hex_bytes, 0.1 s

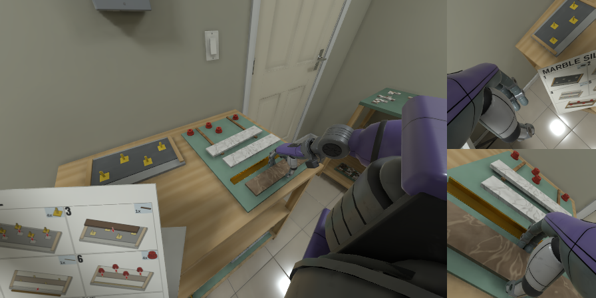R 214 436 383, -1 100 1, -58 -1 81, 54, tips 15 13 124, 23 82 126, 6 82 125, -10 40 64. L -538 36 1, 14 91 -40, 30 -42 -85, 30, tips 15 -24 125, 23 -69 125, 6 -69 125, -10 -40 66. Base. Head -49 41. Camera 460, 0 66 75, 100 0 0

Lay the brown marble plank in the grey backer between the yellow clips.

8007FC7D98008008009B88068237F37FE7E37FB7FA7E07FA8008017E9800800800800800800B0D800800800800800800800800800800800800800800800800800
